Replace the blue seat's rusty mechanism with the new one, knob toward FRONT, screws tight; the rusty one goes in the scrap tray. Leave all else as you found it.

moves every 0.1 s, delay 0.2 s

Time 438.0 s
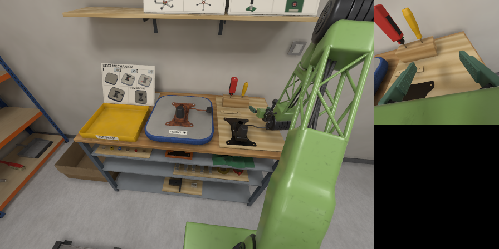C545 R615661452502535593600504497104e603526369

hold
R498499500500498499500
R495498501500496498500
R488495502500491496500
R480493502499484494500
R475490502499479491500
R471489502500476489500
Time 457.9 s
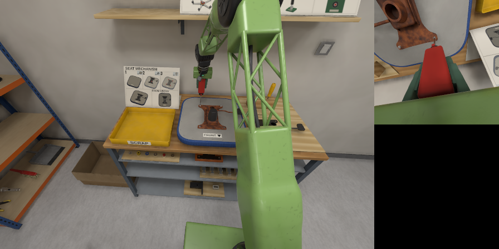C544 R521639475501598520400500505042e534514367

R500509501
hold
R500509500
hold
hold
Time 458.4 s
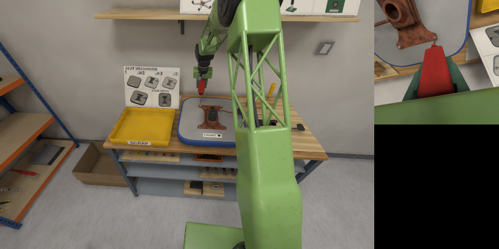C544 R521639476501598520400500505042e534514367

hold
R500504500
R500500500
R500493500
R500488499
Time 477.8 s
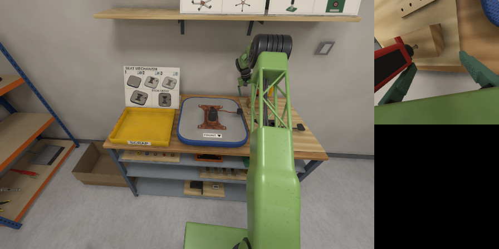C545 R614667503538593498407538505104e574557401

R469494498500500501460
R468493491501500503460
R471495484501500506460
R466499475500500509460
R457503469500500511460
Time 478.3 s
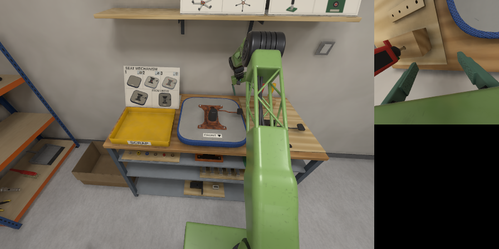C545 R600664502535594499406535505088e567555401

R453506467500500512460
R453505466500500512468
R453506465500500512500
R453505466501500511500
R456505469500500510500
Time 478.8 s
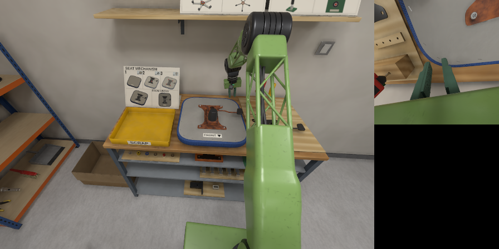C545 R577666485516599499401516505020e561540391

R463506473500500510500
R476508483500500507500
R488509491
hold
R499502499500500501500
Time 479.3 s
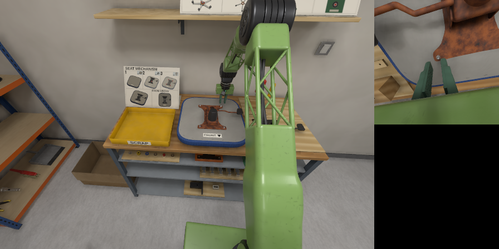C544 R559670471501600500400501505020e555530384

hold
hold
hold
hold
R500503501
R500507501
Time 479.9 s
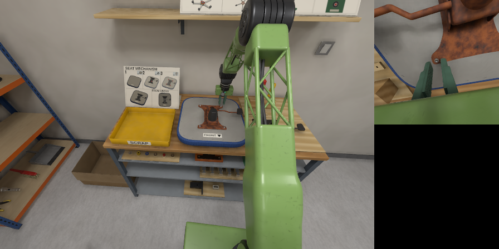C545 R558671471500600500400500505020e555531385

R500510500
R500511499
R500510500
R500508500
R500504500
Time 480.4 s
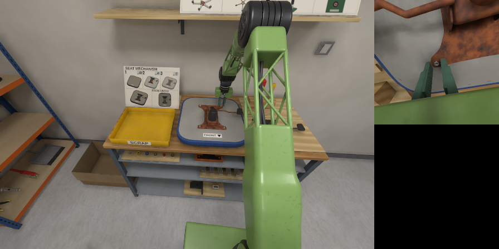C545 R558675471500600500400500505020e555533386

hold
R500500500500500500480
hold
hold
hold
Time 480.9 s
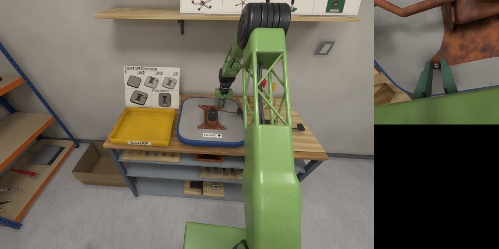C545 R558677471500600500400500505016e555534387

hold
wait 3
R500498500
R500495500
R500490500
R501486500
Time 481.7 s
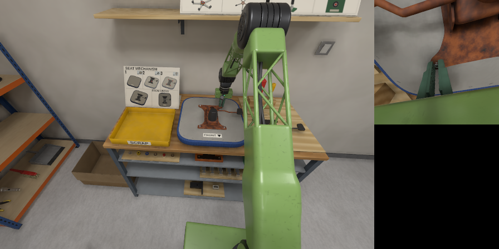C545 R558677471500600500400500505010e555534387

R509484499
R519485499
R533493498
R545501498
R552504498
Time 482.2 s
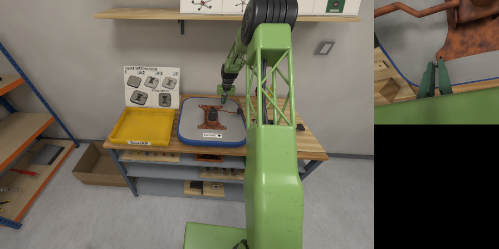C545 R562670471500600500400500505010e557530384

R552504497
R552505496
R552506497
R552507497
R551508497
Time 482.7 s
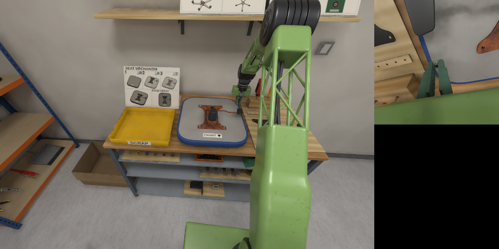C545 R589671469500600500400500505010e573532383

R551510498
R551511497
R551512497
R550511498
R545511497
